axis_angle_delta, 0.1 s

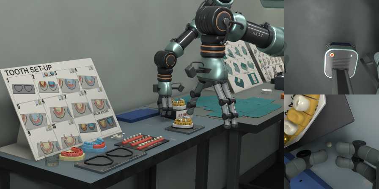R 216 -516 836, 0 0 -100, 33 94 0, 9, tips 0 -14 129, 12 12 131, -12 12 131. L 572 144 1020, 0 0 -100, 0 -100 0, 126, tips 0 75 145, 12 -74 147, -12 -74 147. Base. Camera 1363 995 1293, -56 -81 -19, -83 56 2

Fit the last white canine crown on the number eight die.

right position: -0.1 0.0 -0.5; rotation: 0.04 0.04 1.00 1.5; gripper: 0.9; thumb: 0.0 0.0 0.0; index: 0.0 0.0 0.0; middle: 0.0 0.0 0.0
left position: 0.0 0.0 0.0; rotation: -0.74 -0.67 -0.10 0.1
base: 0.0 0.0 0.0
